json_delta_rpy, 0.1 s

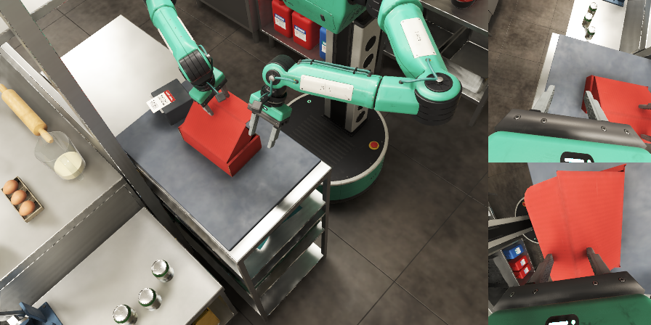R 554 -1 1058, -18 -1 -98, 98 5 -18, 68. L 578 229 1116, 46 2 -89, 8 -100 2, 60. Base. Camera 998 808 2161, -27 -45 -85, -72 68 -14

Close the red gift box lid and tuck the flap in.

{"right": {"position": {"x": -3.0, "y": 0.2, "z": 0.1}}, "base": {"forward": 3.0, "left": 0.0, "turn_left": 0.0}}
